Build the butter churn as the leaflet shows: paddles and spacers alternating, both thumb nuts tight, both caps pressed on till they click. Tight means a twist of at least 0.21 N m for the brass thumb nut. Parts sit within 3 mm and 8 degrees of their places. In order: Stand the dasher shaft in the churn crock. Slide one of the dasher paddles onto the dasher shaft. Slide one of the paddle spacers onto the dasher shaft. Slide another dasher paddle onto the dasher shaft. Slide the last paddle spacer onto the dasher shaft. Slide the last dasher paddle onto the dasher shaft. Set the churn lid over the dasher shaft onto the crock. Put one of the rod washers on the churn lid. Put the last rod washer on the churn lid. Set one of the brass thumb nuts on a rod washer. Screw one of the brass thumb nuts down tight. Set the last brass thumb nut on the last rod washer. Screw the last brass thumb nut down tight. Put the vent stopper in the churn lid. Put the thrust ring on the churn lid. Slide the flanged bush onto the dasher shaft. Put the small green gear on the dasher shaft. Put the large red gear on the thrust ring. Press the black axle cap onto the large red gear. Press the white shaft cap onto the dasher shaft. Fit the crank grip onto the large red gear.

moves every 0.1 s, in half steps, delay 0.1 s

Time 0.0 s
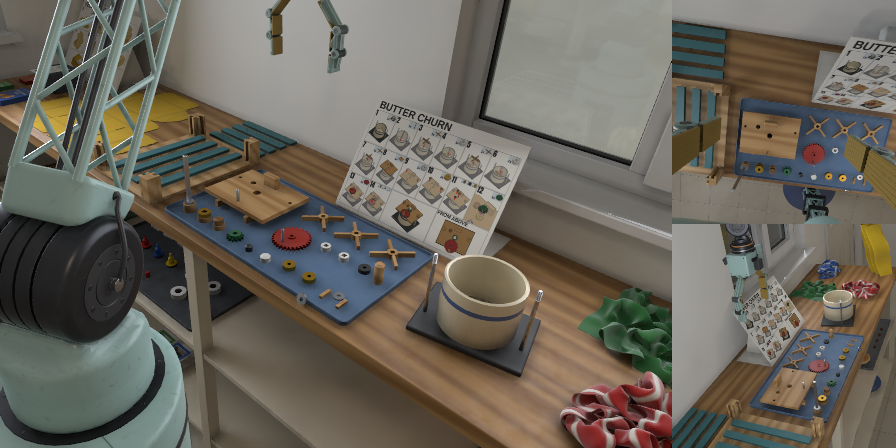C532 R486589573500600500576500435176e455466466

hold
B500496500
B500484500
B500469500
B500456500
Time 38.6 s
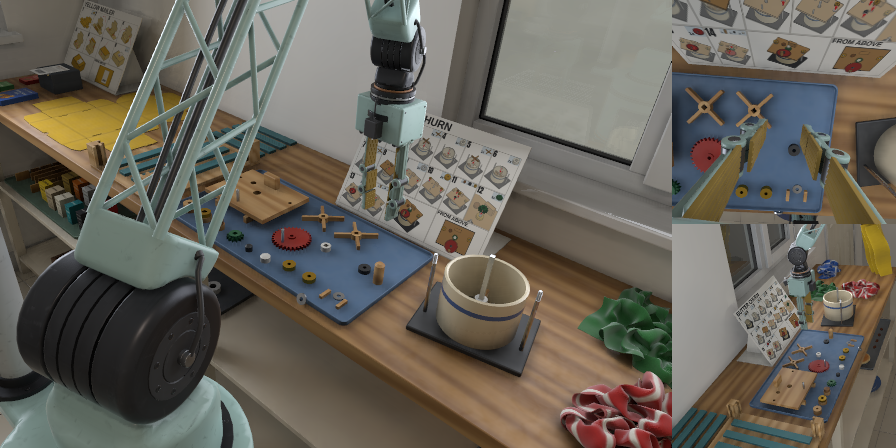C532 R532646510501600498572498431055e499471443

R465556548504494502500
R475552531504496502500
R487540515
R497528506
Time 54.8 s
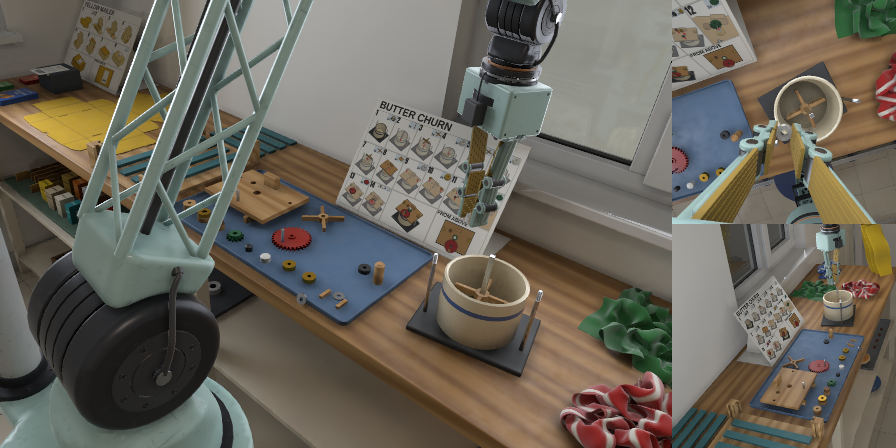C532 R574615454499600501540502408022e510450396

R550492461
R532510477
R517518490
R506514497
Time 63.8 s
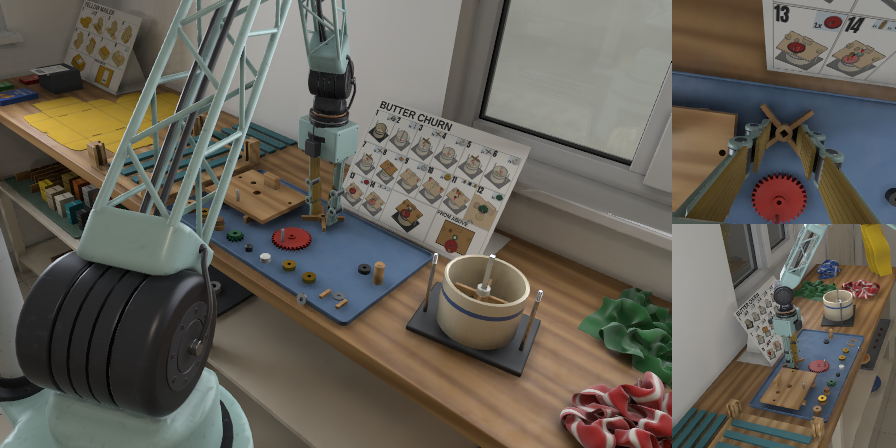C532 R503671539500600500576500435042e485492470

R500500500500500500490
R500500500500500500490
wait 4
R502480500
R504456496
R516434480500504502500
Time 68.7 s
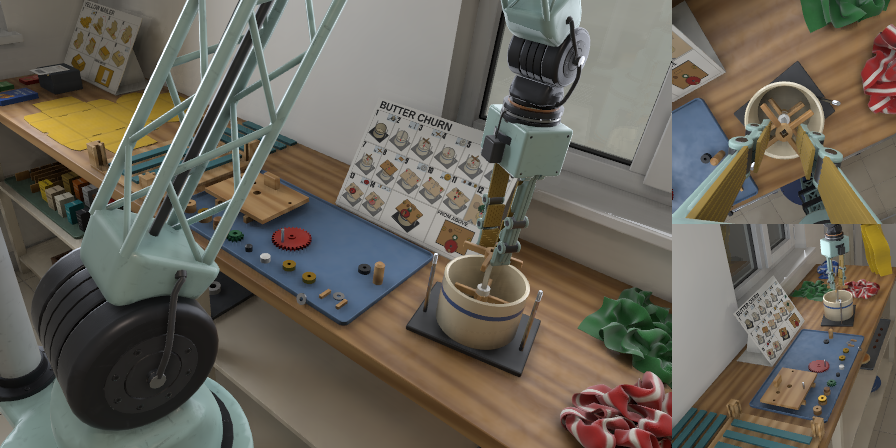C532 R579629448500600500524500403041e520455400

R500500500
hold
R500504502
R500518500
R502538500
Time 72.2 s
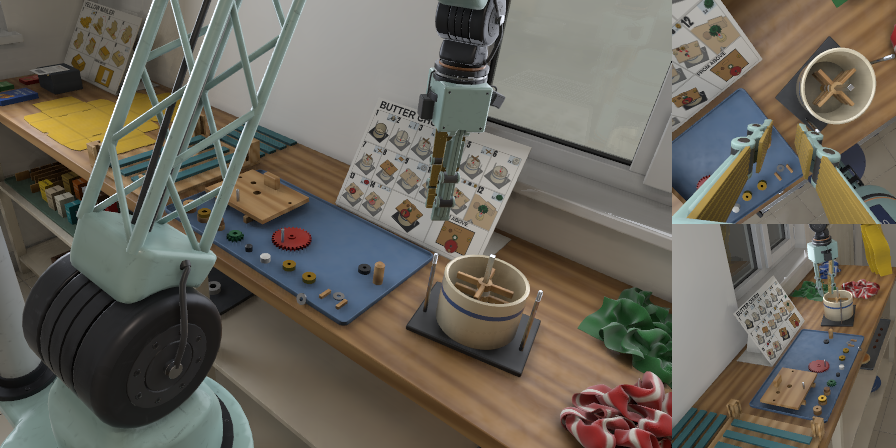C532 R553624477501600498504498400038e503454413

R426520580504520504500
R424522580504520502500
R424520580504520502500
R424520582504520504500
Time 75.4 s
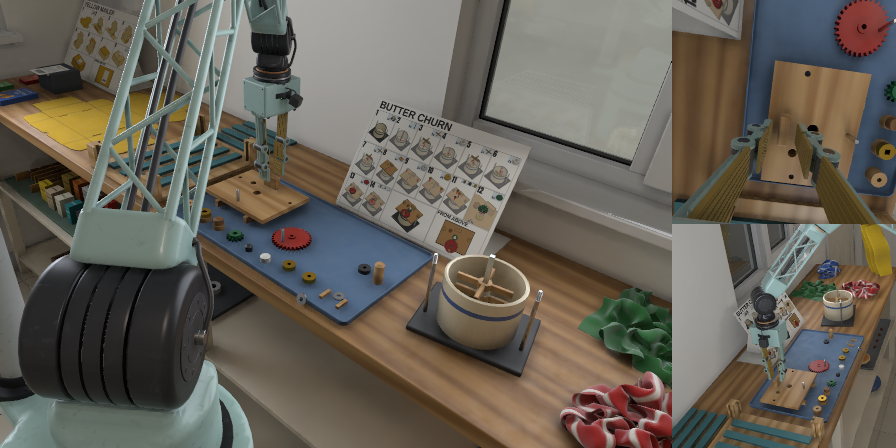C532 R467659566500600500435499424038e462497478

R500518500
R500518500
R500514500
R500512500
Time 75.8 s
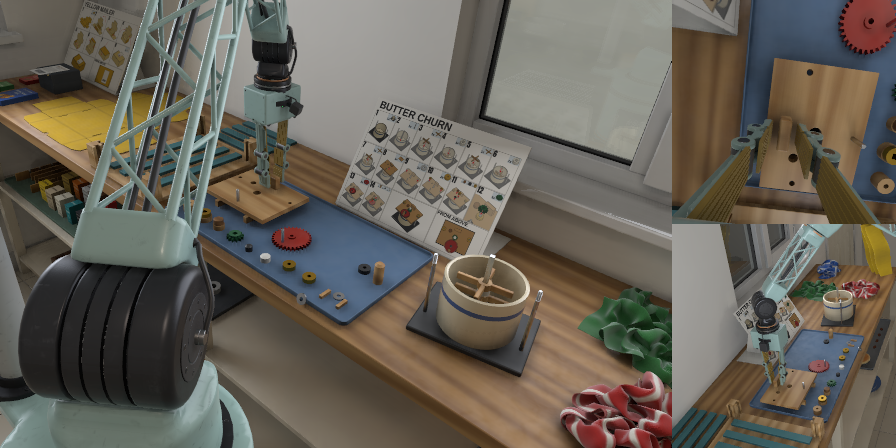C532 R467662566499600500435499424038e463499479

hold
R500502500
R500500500500500500462
hold
R500500500
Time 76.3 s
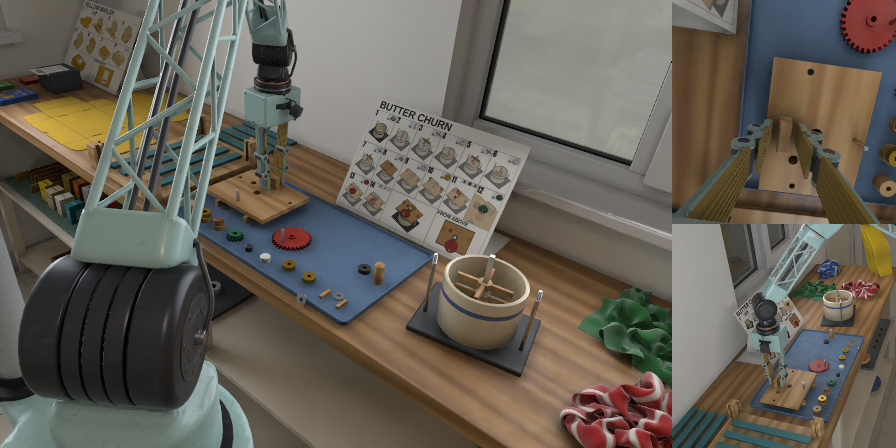C532 R467663566499600500435499424038e463499479

hold
hold
hold
hold
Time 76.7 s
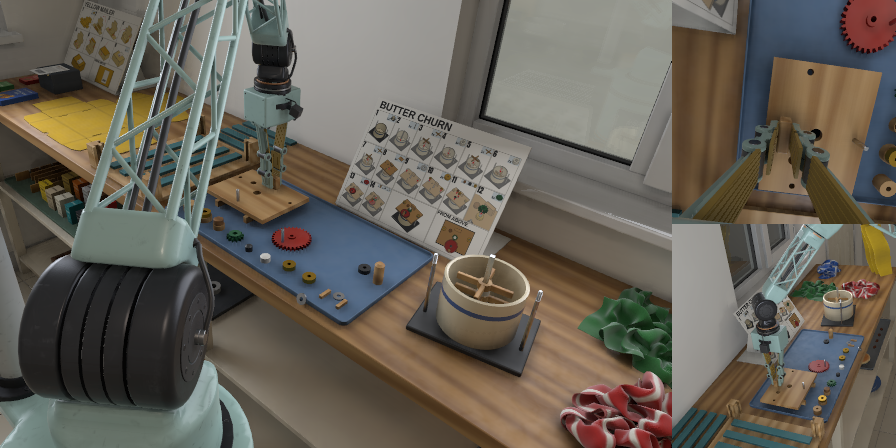C532 R467663566499600500435499424017e463499479

hold
R500476500500496500500
R500450500500492500500
R500418498500480500500
R500402500500468500500
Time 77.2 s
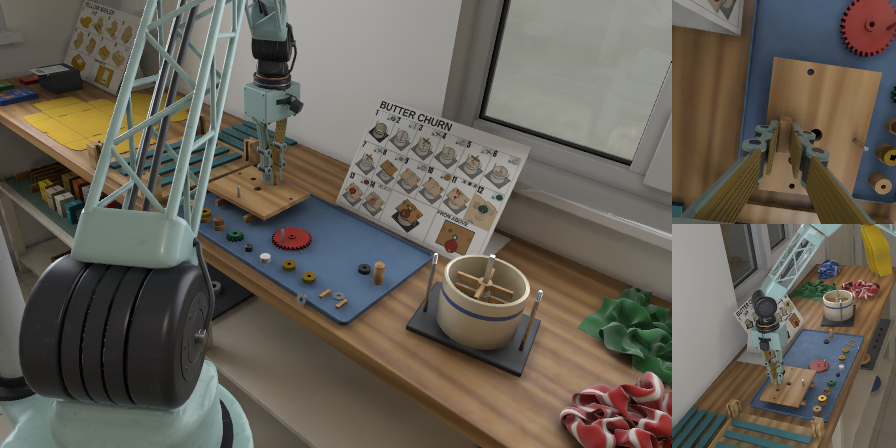C532 R467659566500600500437500422017e462497477

R502394498498462500500
R505400493498460500500
R520420476498460502500
R534436458498460502500
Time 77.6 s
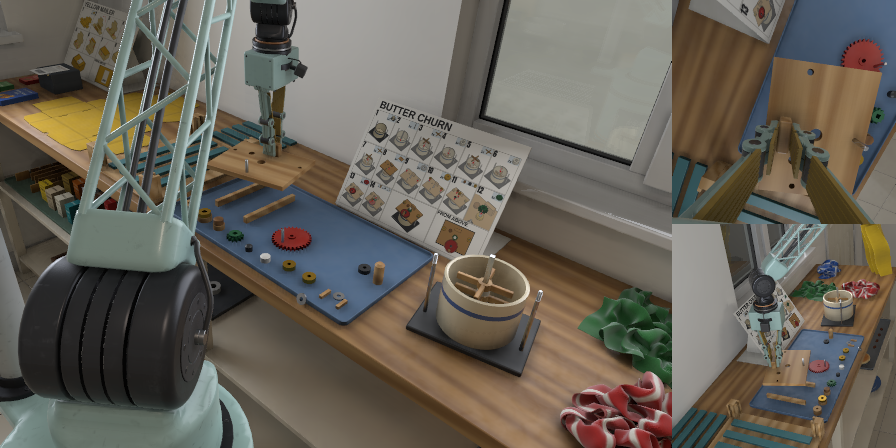C532 R468635565500600501464501407017e462483466

R545458445498460502500
R548474439496460500500
R552486436496460498500
R550488437496460498500
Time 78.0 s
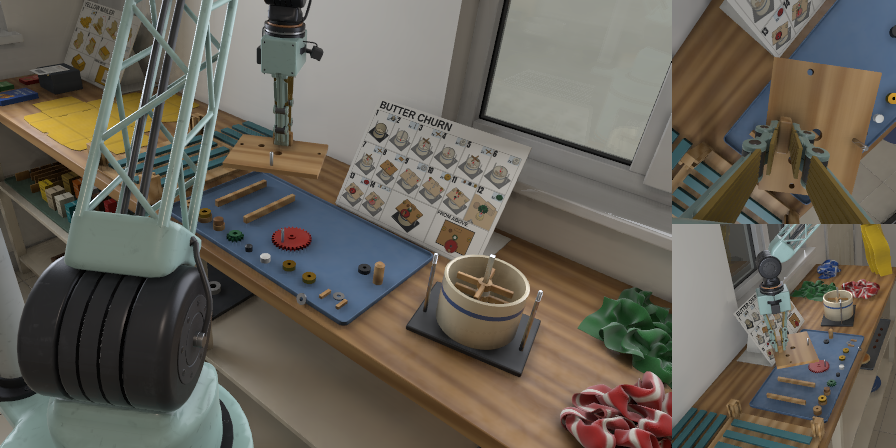C532 R478628553500600502494502400017e468473455

R548490439496460500500
R548492441494460501500
R548494443496460498500
R546494443496460498500
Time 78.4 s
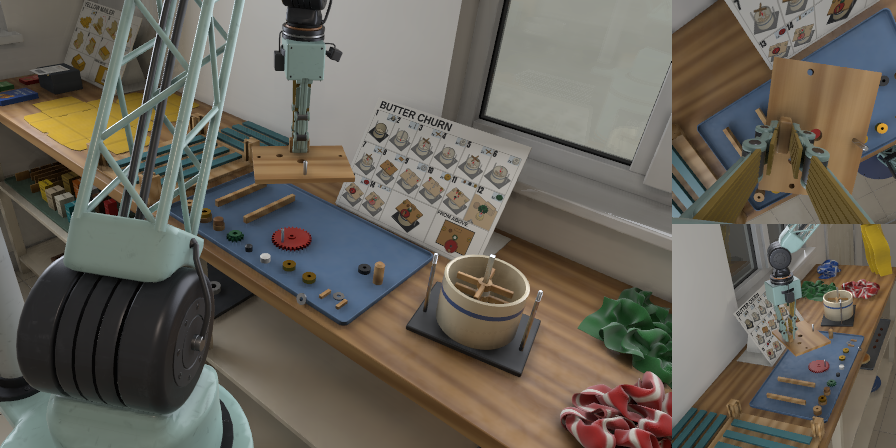C532 R489626540499600501525502403017e473467447

R546492441496460498500
R546492443496460498500
R545494445496460498500
R545492445496460498500
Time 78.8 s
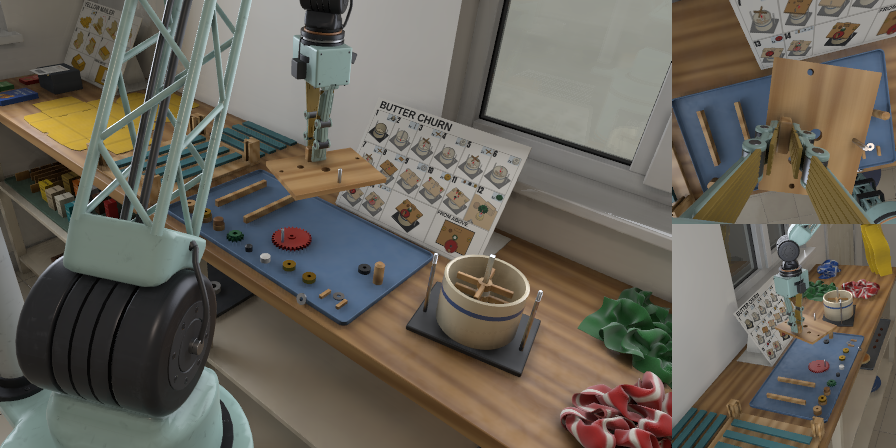C532 R499625528499600502554502416017e478462439

R544492443496460498500
R543492445498460498500
R545492445498460498500
R543494443496460498500
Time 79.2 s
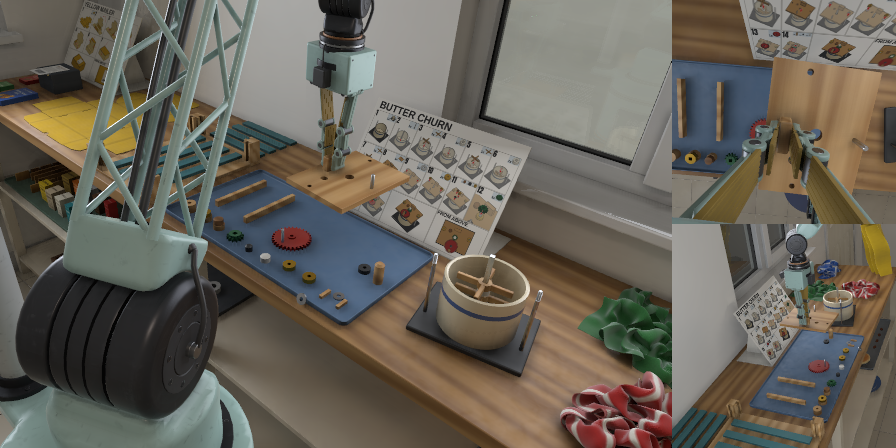C532 R508624516499600502578502437017e483458432

R545494445496460498500
R545492447496460498500
R543492445496460498500
R543494445498460498500
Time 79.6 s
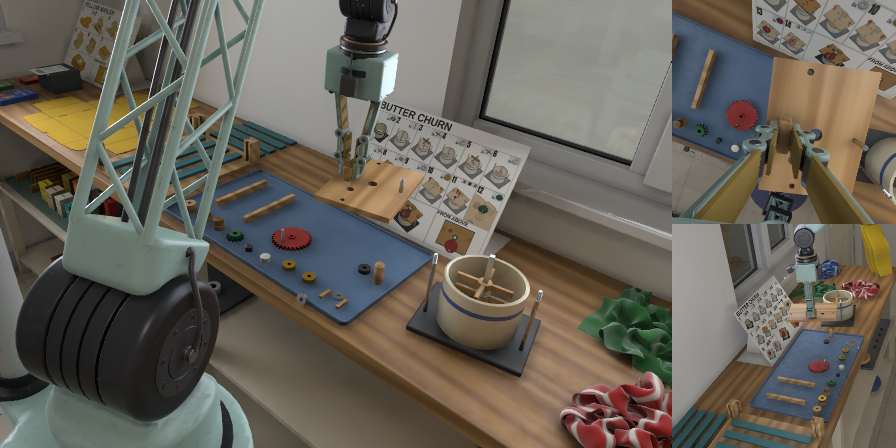C532 R517623506499600501592502460017e486456426

R545492445498460496500
R544492443498460496500
R544492443496460496500
R546492443496460498500
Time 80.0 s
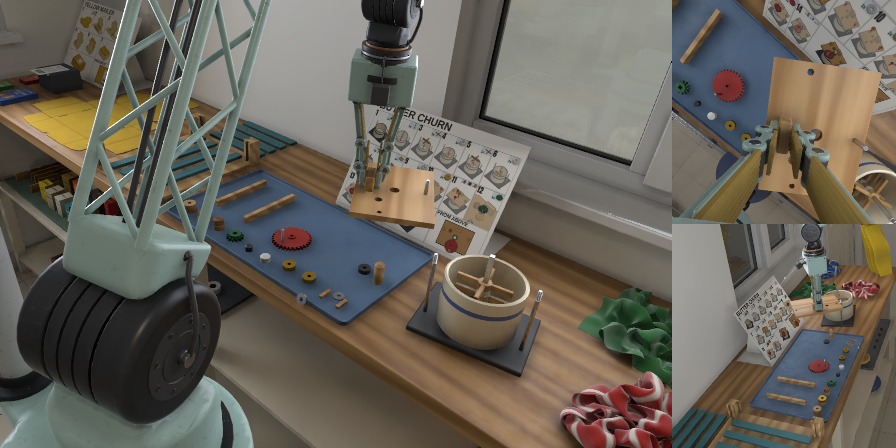C532 R528622492499600502600501495017e491452417

R546492443498460498500
R548494441498460498500
R548492439498460496500
R550492439498460496500
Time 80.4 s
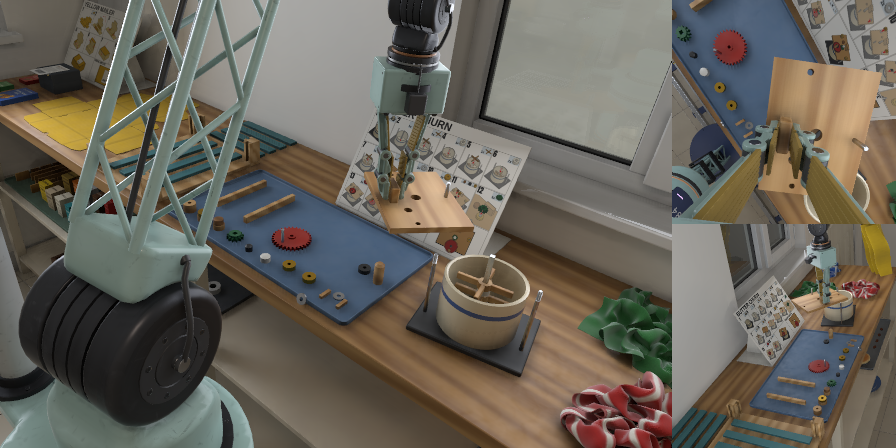C532 R538620480498600502597501526017e496450409

R550492437498460496500
R552492436498460496500
R554492434498460496500
R555492430496460496500
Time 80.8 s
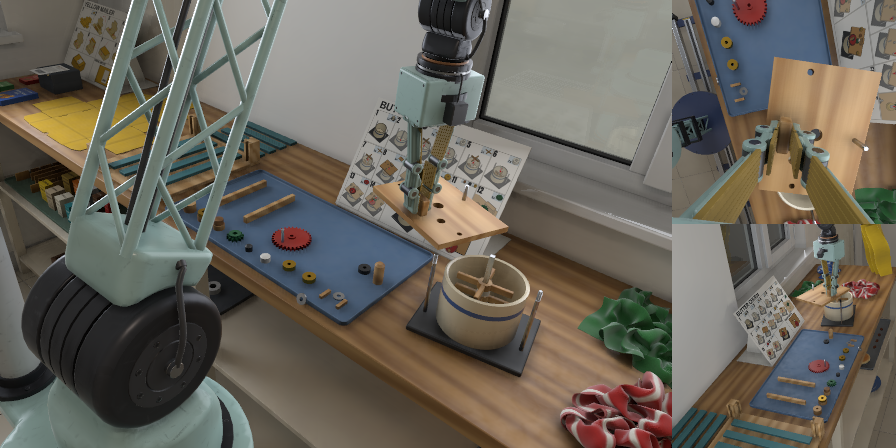C532 R549619466499600502584500554017e500448402

R557490428498460496500
R559490426498460496500
R562494421498462496500
R563498423498466496500
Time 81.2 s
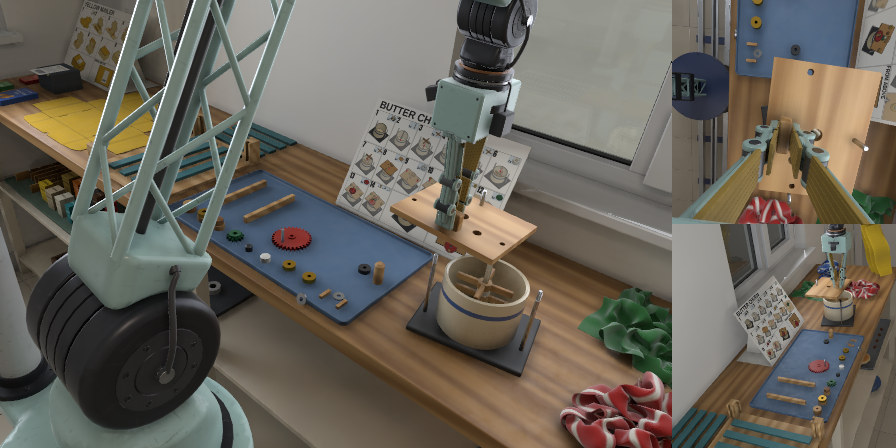C532 R562618451499600502563500578017e505447393

R554508434496476496500
R541516450496486496500
R525522471496492496500
R511520485498498496500
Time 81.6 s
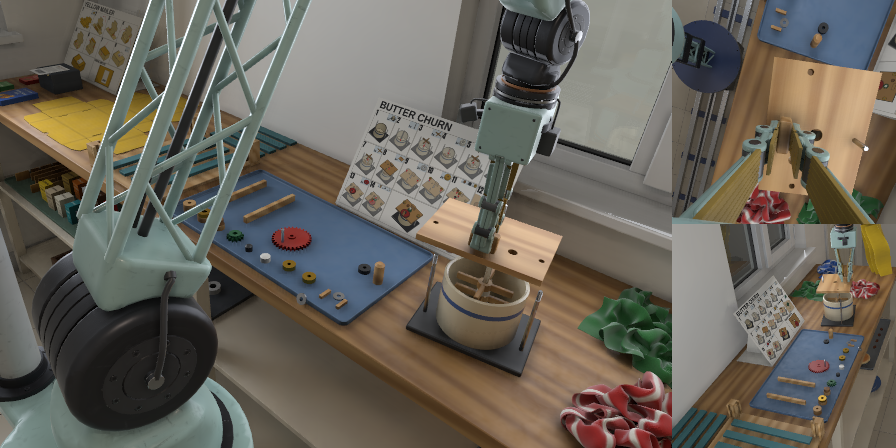C532 R573620438498600501550500587017e511448390

R504512498
hold
hold
hold
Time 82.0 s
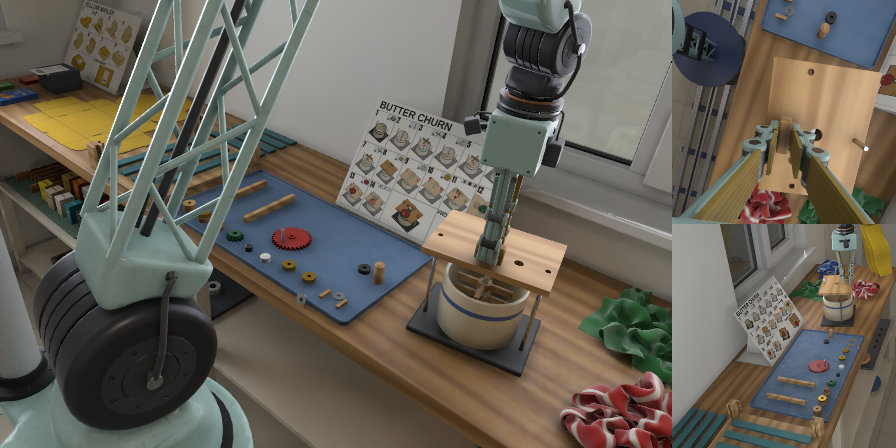C532 R574623437500600499549501587017e512449391

R500498500502500500500
hold
hold
hold
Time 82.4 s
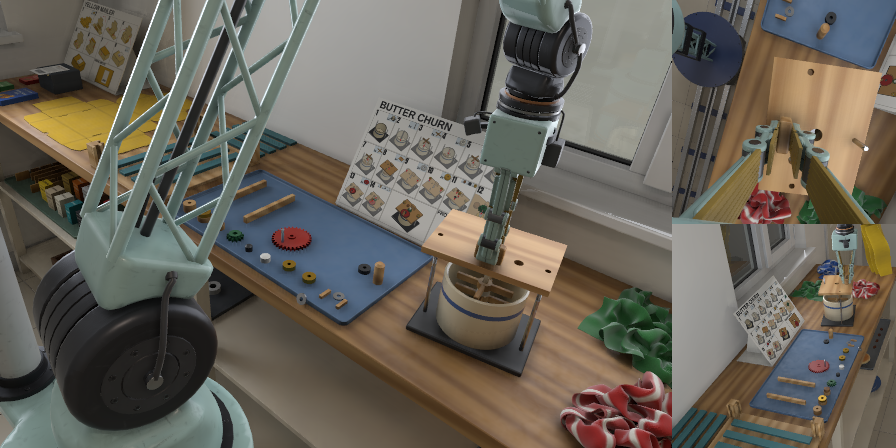C532 R574623437500600500549500587017e512449391

R498516500502500498500
R498532498504500498500
R500536500
R500524500
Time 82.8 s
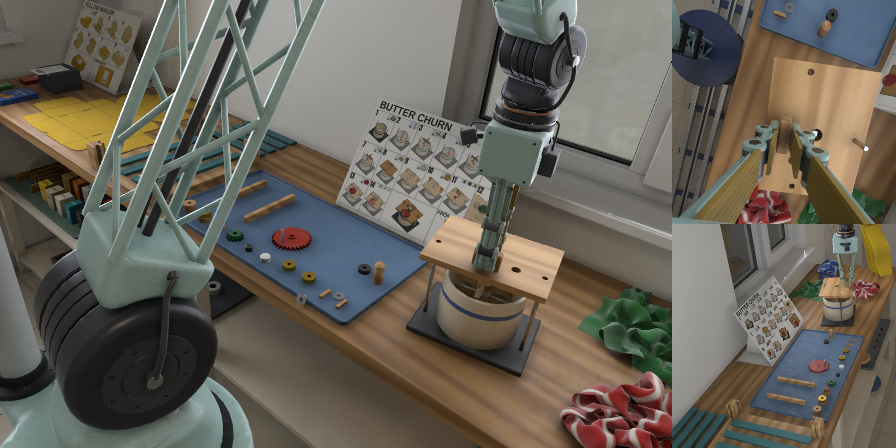C532 R573628437501600501549499587017e515451393

R500516500
R500514500
hold
hold
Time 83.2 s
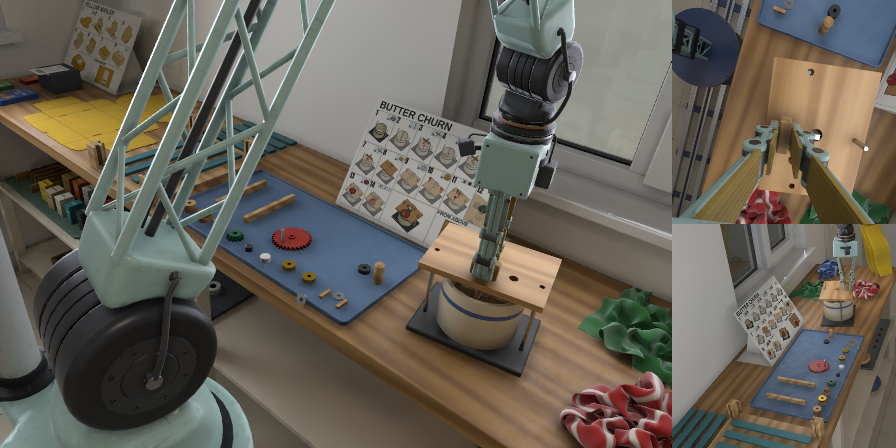C532 R573632437501600501549499587017e517452394

hold
hold
R500512498
R500522498
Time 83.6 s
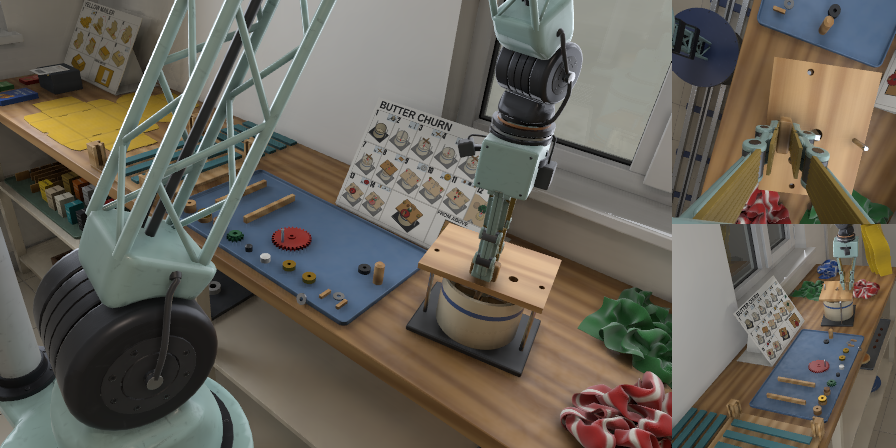C532 R573632437500600501549499587017e517452395

R502528500
R500522500
R500516500
R500510500
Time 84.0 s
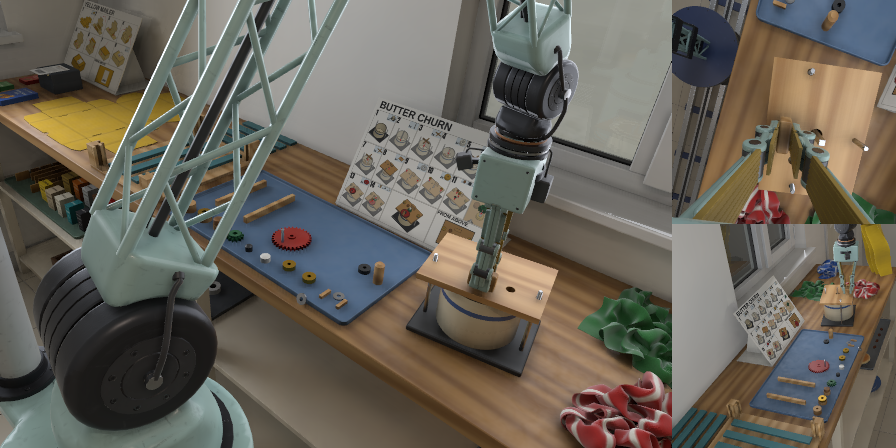C532 R573638437500600501549499587017e521455397

hold
R500500500
hold
hold
R500498500
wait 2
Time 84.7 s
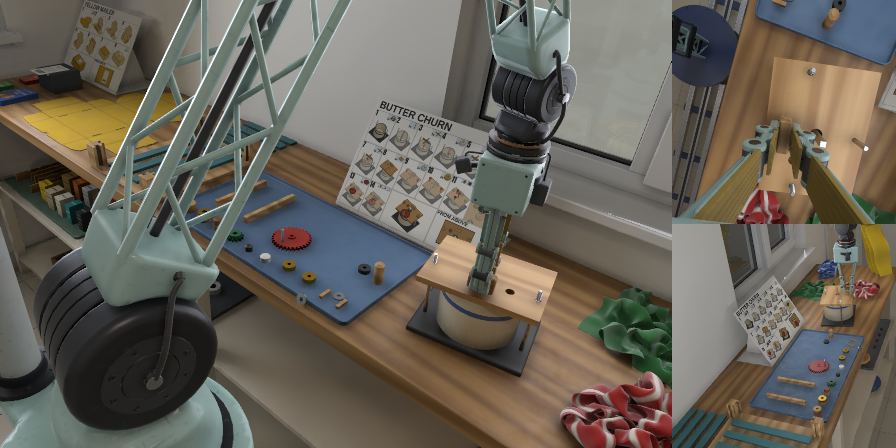C532 R573638437501600501549499587017e521455397

hold
R500500500500500500517
hold
hold
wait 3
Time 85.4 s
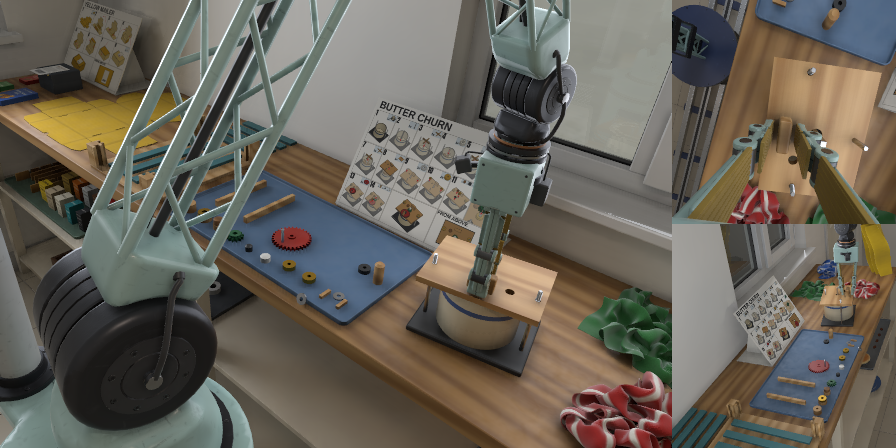C532 R573638437501600501549499587034e521455397

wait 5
R502500498
hold
R500500500
hold
R500498500
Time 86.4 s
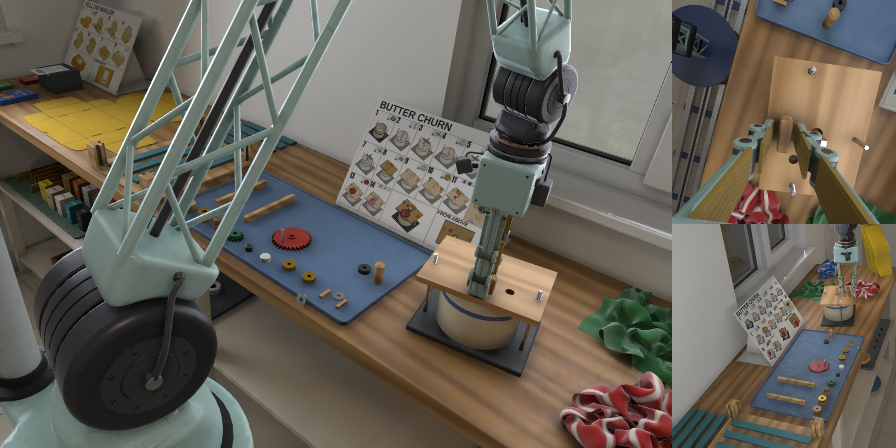C532 R574638436501600501549499587034e521455397

R500484500
R498462500
R490438505500500498500
R481422510497502494496
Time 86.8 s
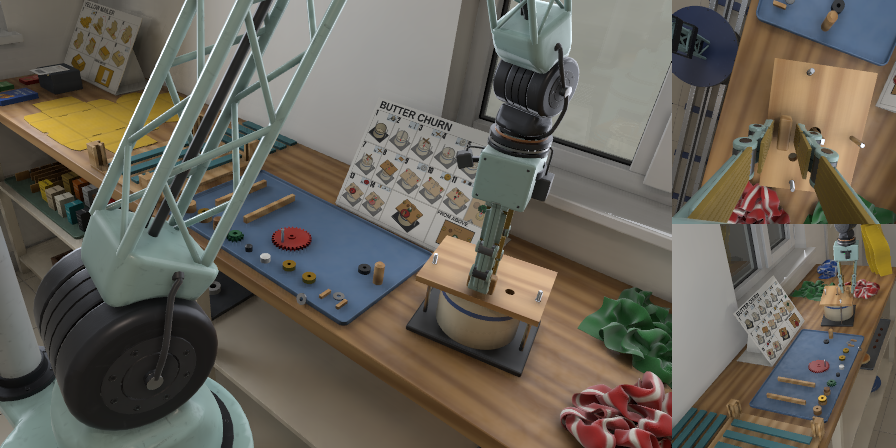C532 R573633436501600501549498587034e516451394

R460442520493506489500
R441480530488510485500
R431508537486512483500
R429512535486512483500
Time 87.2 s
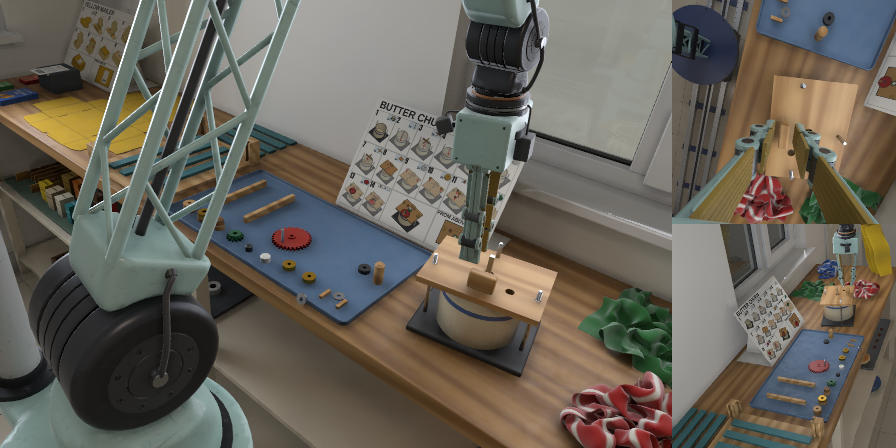C532 R565623440509600497553498585030e504447393

R431512533486510483500
R435516531486512483500
R435518531486512483500
R435522531484512484500
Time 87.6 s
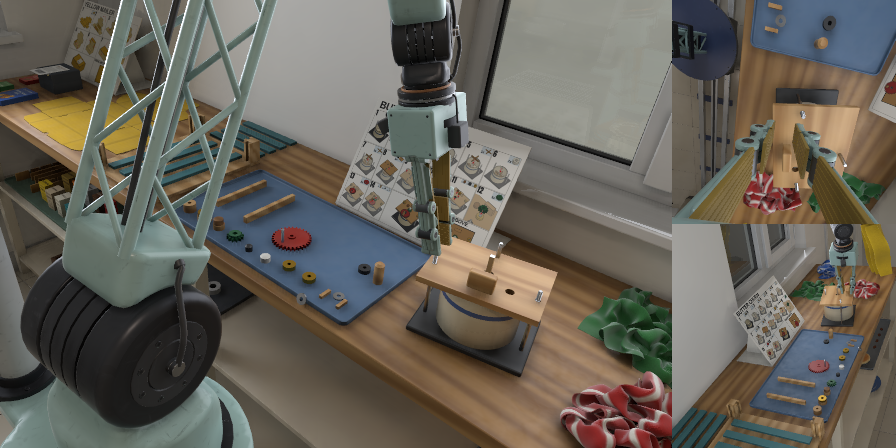C532 R549627448524596484561498580030e492448408

R437528533482514484500
R437534531482514484500
R435542531482514484500
R433550533480514482500
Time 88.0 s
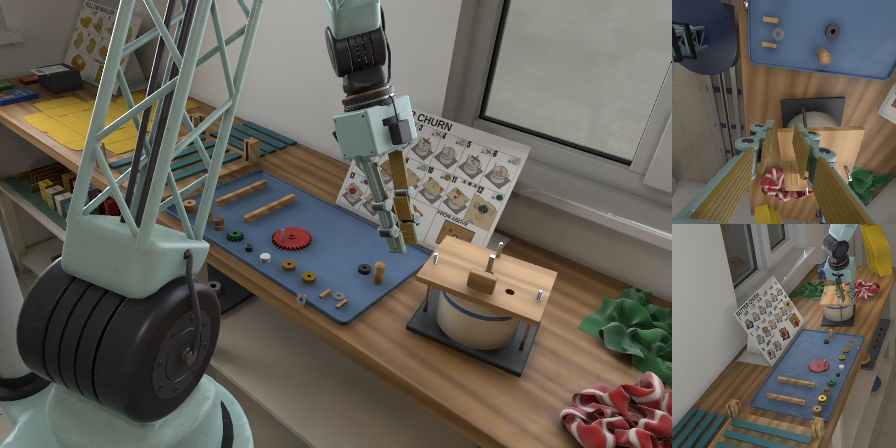C532 R535633455535589470568499573030e484457429

R435558533478516482500
R435562531478514484500
R441566528480512486500
R444570526483512488500
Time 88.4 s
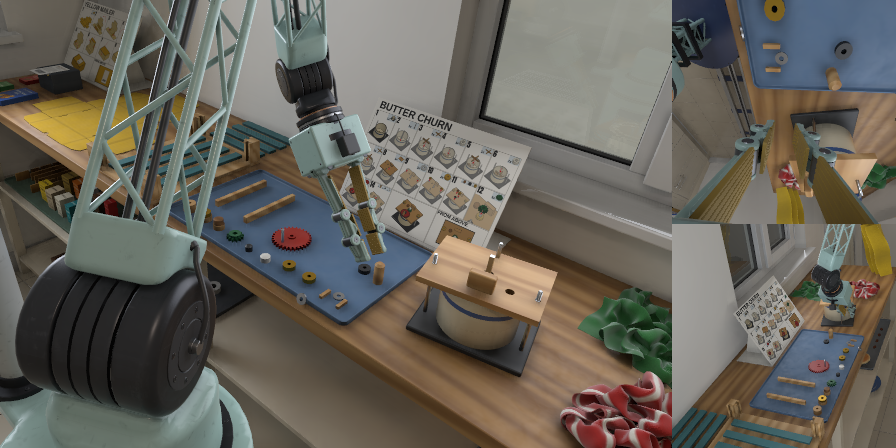C532 R521645462542577452575499566030e474475456

R460566518489508493500
R475558511494504497500
R488542503
R494530503
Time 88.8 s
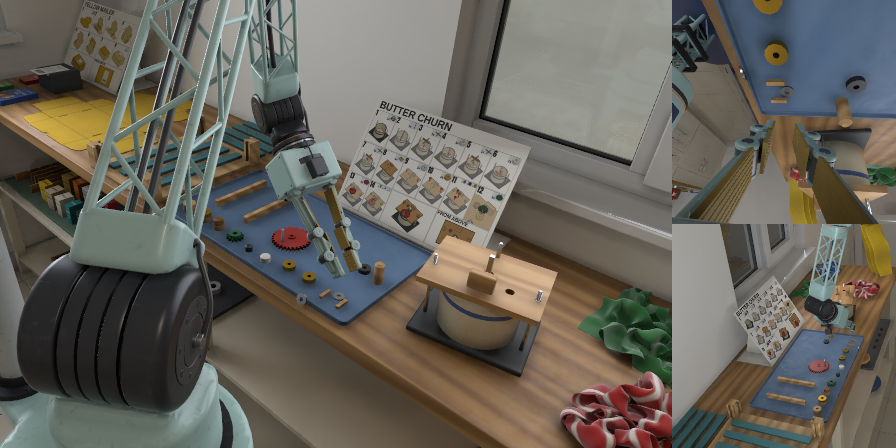C532 R513658465545569444579500562030e470490471

R498514500
hold
hold
hold
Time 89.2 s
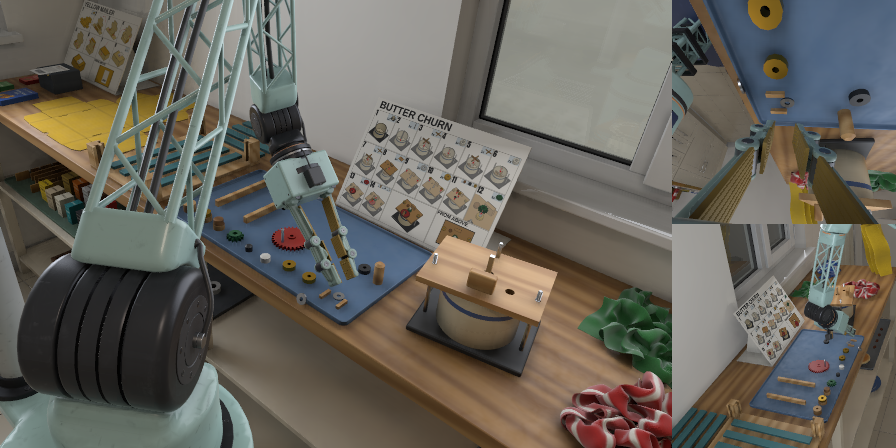C532 R512661465544570444578500562030e470491472

hold
R500516500
R500532500
R500538502
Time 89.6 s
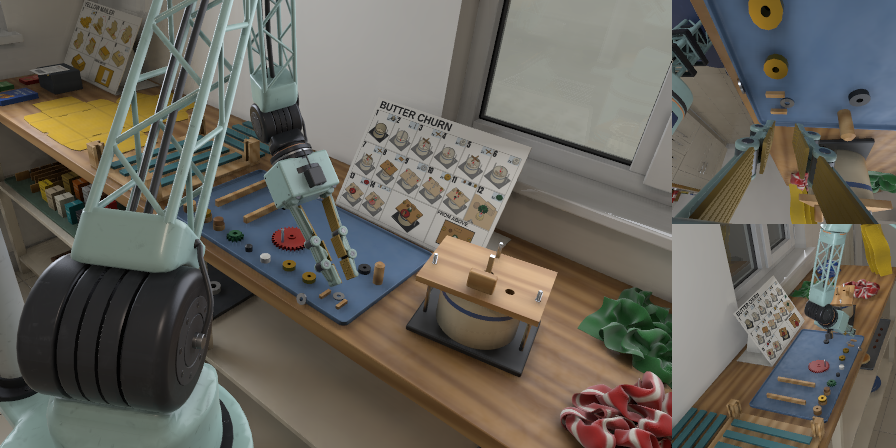C532 R512663465544571444578500562030e470493474

R498530500
R498522500
R500516500502500502500
R500512500
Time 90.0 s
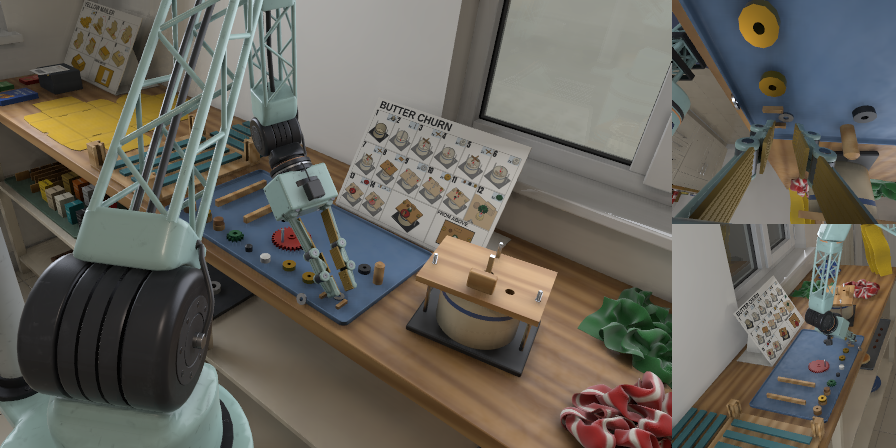C532 R512669466544570444579500562030e471498477

R500512500
hold
R500504500502500500490
hold
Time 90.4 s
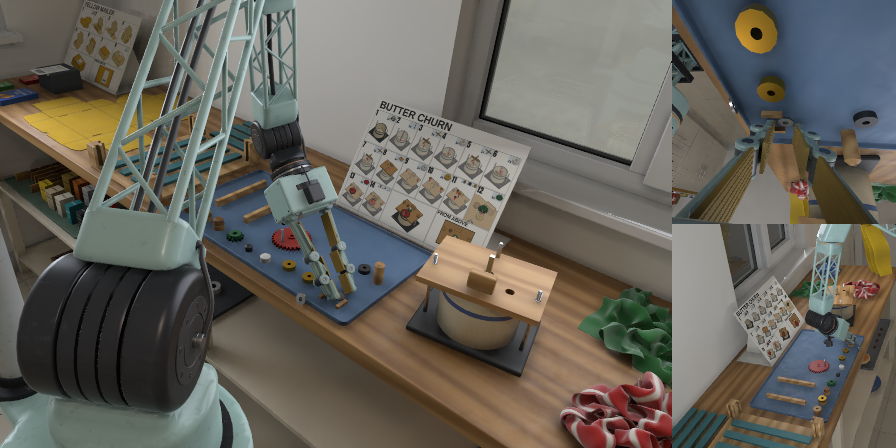C532 R512671466544571444579500562030e471498478

hold
hold
R502504502500500500496
R502504500
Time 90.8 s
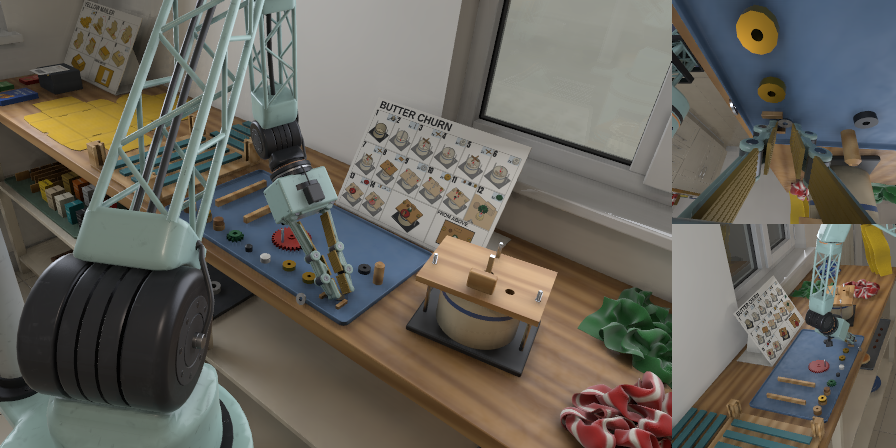C532 R512671466543571444579500562022e471498478

hold
R502504500500500500490
hold
hold
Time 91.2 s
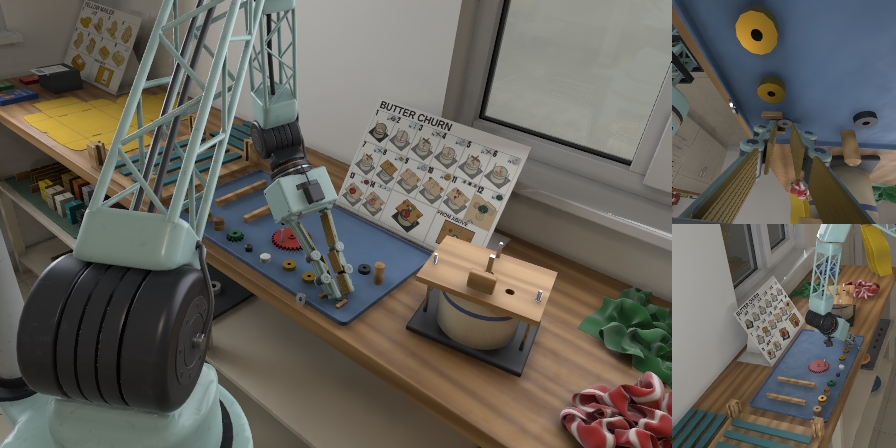C532 R512671466543571444579500562021e471498478

hold
R504480500
R508456497
R519426492502500502500
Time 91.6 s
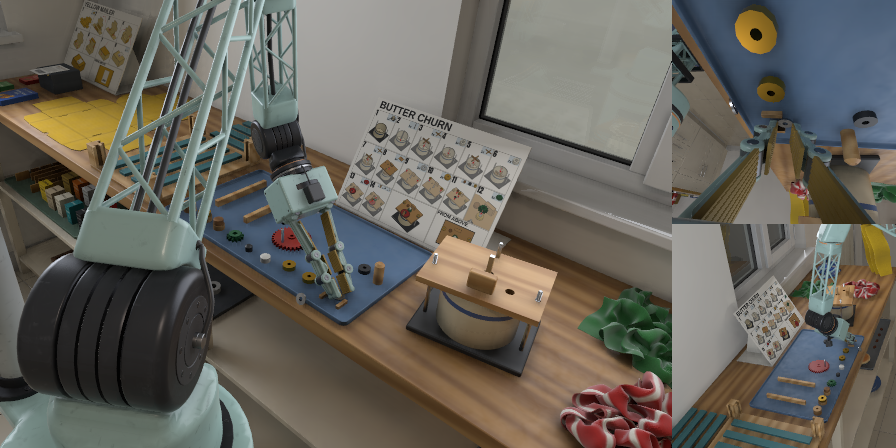C532 R513668466544571444579500562021e471495475

R535410490
R551406485
R563410484500502500500
R569414483
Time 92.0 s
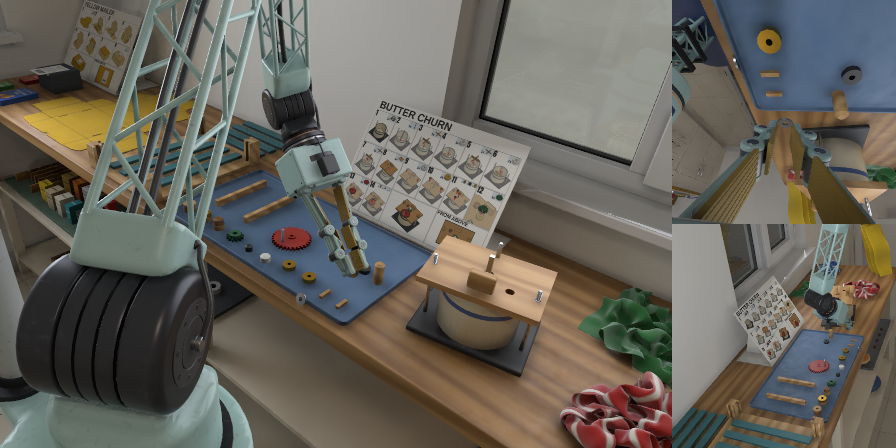C532 R521650463542573446579500562021e478478459

R570414481500500498500
R572420481500498498500
R576422478
R582430480498500498500
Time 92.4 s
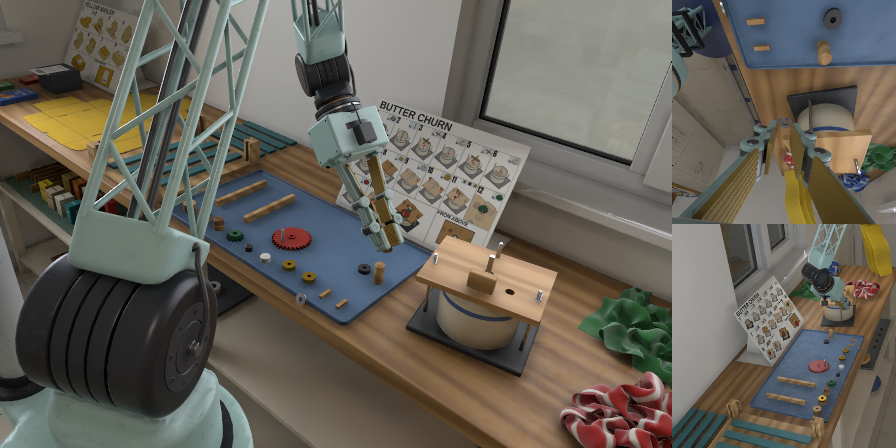C532 R536631459541575448579500562021e485466443

R582442480
R576466480
R563488484500498496500
R539510490
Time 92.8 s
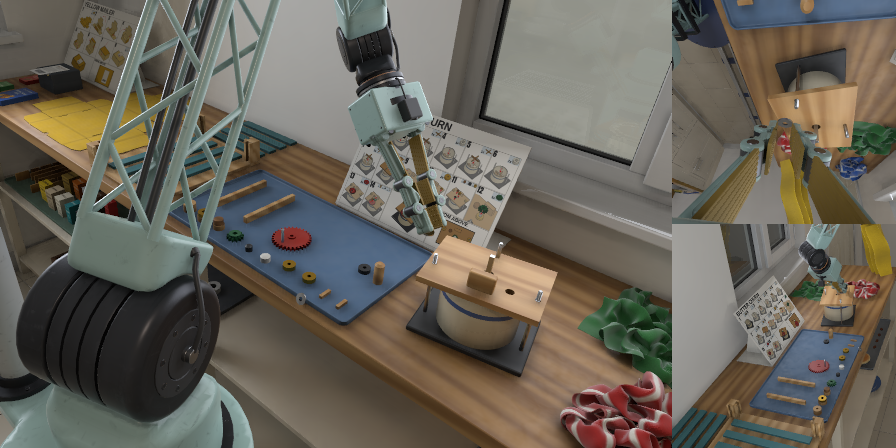C532 R553621455539576447579501561021e493462434

R518520496
R504516502
hold
R498500500
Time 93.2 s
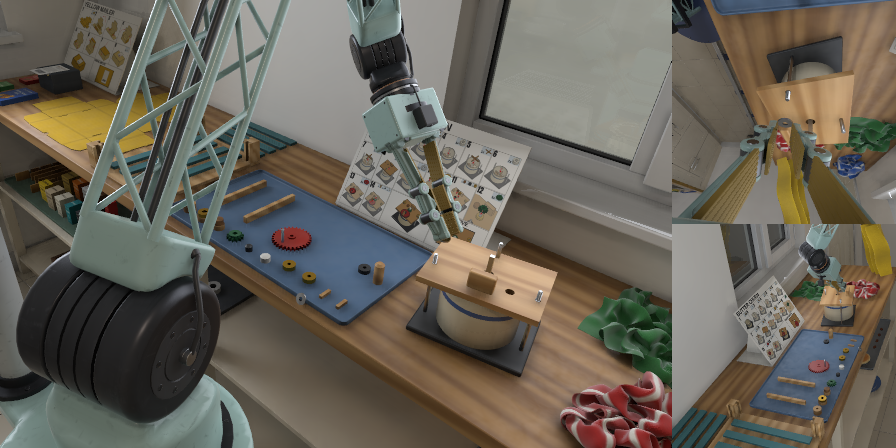C532 R557624454541574447579500561021e494464436

hold
hold
hold
R497516506
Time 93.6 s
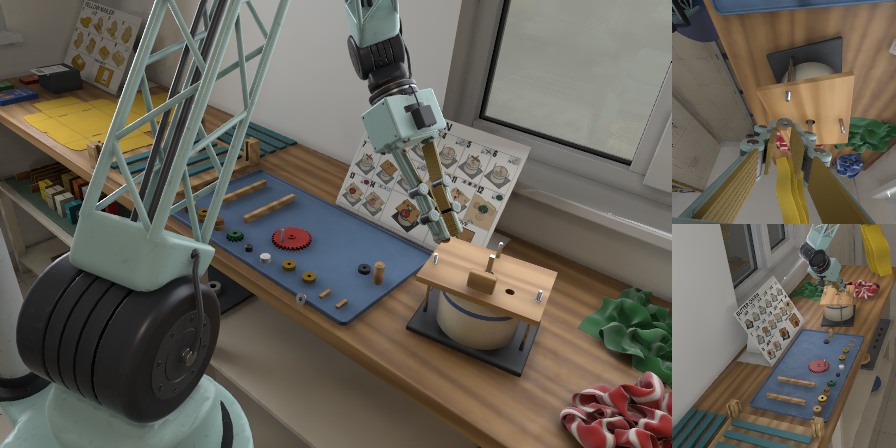C532 R557624454541575448579500562021e494464436

R493530509
R493538509
R496536502
R500528502
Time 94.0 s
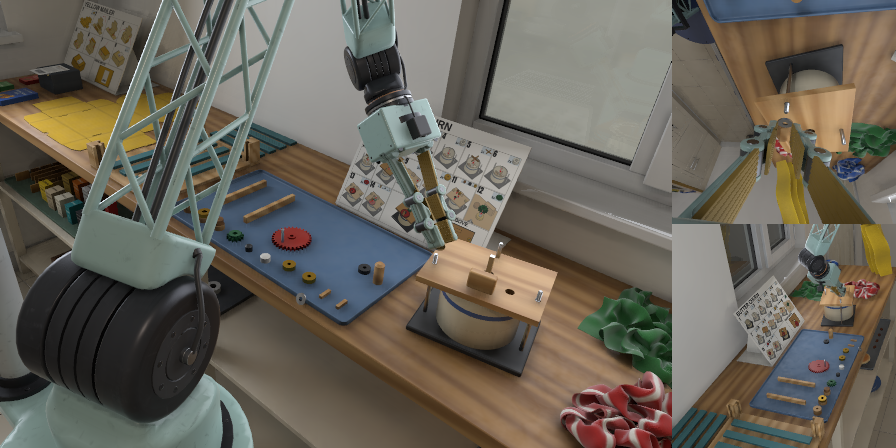C532 R555631455541574447579500562021e495469442

R500518500
R500514500
R500512500
R500508500
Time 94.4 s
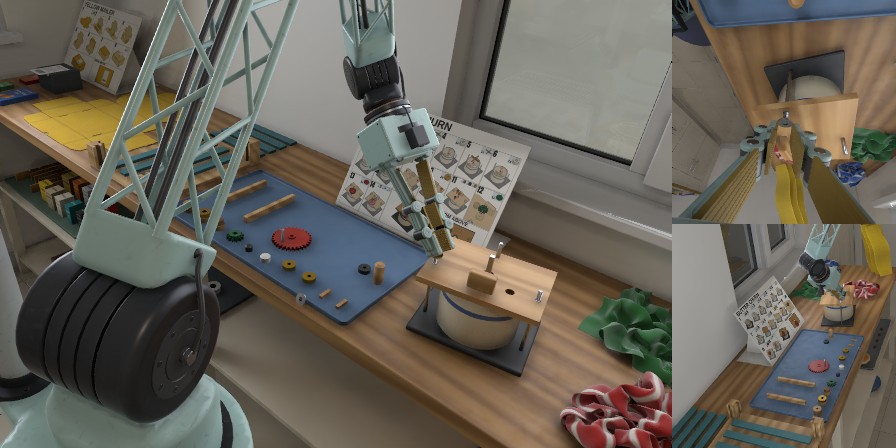C532 R555634455541575448579500562021e496470443

hold
hold
hold
R500508500
